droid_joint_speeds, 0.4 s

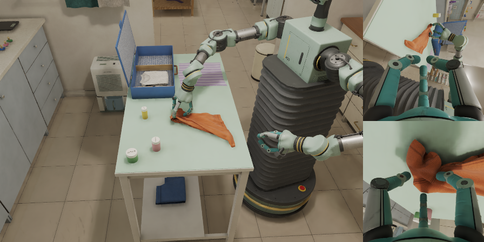R joints 85 10 -98 58 -129 82 104, 683 -67 884, 31 -2 -95, -25 96 -10, 61, tips 0 -38 147, 33 19 147, -33 19 147. L joints 62 91 -88 114 -22 35 -79, 424 319 983, 50 -78 -37, 60 0 80, 16, tips 0 16 147, 14 -8 147, -13 -8 146. Torso joints 376. Base. Camera 1008 1060 1855, -22 -72 -66, -96 30 -1

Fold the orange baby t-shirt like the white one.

[0.14, 0.05, 0.01, 0.11, 0.08, 0.16, -0.05, 0.58, 0.000, 0.000, 0.000, 0.000, 0.000, 0.000, 0.000, 0.000, 0.000, 0.00, 0.00, 0.00, 0.00, 0.00, 0.00, 0.00, 0.89, 0.000, 0.000, 0.000, 0.000, 0.000, 0.000, 0.000, 0.000, 0.000, 0.000, 0.000, 0.000, 0.000]
